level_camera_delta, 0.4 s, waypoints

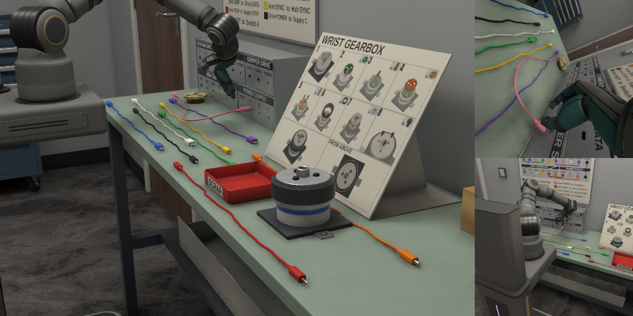R -31 340 1685, 31 94 12, -35 0 94, 11, tips 13 22 104, 13 56 105, 5 36 59. Base. Camera 1224, -1 30 96, 100 4 0

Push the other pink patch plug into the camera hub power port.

R455490549497527517499t500500500i500499500m500500503 B500500500
